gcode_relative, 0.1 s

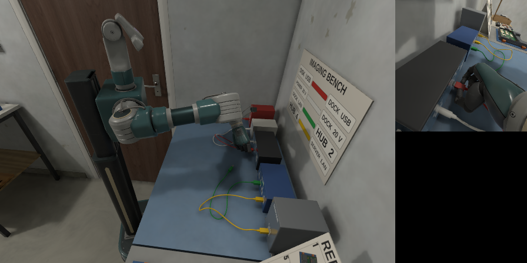R 585 -75 852, 40 -14 -91, -24 -97 4, 5, tips 18 32 106, 18 60 108, 6 45 63, -10 44 55, -22 42 50. Base. Camera 198 -752 1509, 14 80 -59, 98 -19 -1

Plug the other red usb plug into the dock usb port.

G91 G1 X0.0 Y0.0 Z0.0 A0.0 B0.0 C0.0 S0.0
M100 (thumb) 0.8 1.0 -0.1
M100 (index) 1.0 -1.0 -0.1
